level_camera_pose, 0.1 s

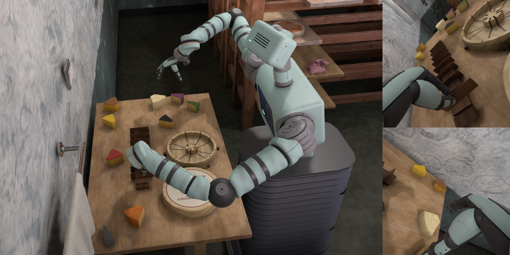R -115 903 1493, 0 100 0, -98 1 21, 81, tips 13 -10 103, 18 89 104, 3 90 105. L -197 1013 1009, 0 100 0, 28 0 -96, 0, tips 13 -35 105, 14 -46 105, 5 -37 57. Base. Camera 1098, -1 62 78, 100 2 0
R471726623500600500402501521081t500500500i500500500m500500500 L451753502500600500528500404000t500500500i500500500m500500500 B500500500

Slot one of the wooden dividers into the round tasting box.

L463751510500600500558500418000t501493498i501506498m500500499
